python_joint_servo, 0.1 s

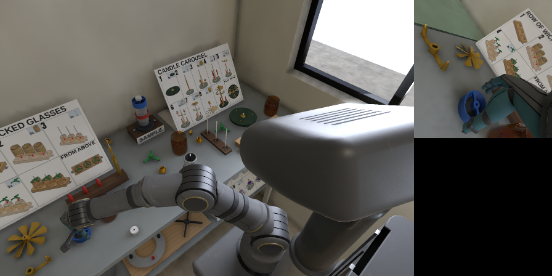R joints -45 40 5 77 -38 35 55, 475 412 36, 0 -1 -100, 95 33 0, 75, tips 13 -4 105, 18 83 105, 3 83 106. Torso joints 455. Base. Camera -68 330 816, 54 -46 -71, -64 -77 0
arm.servo_j([-0.790, 0.697, 0.094, 1.348, -0.660, 0.619, 0.964])
arm.gripper.move(0.075)
arm.move_thumb(0.013, -0.004, 0.105)
arm.move_index(0.018, 0.083, 0.105)
arm.move_middle(0.003, 0.083, 0.106)
torso.move(0.455)
base.move(0.000, 0.000, 0.000)

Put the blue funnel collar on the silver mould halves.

arm.servo_j([-0.799, 0.721, 0.077, 1.364, -0.673, 0.577, 0.996])
arm.move_thumb(0.013, -0.005, 0.105)
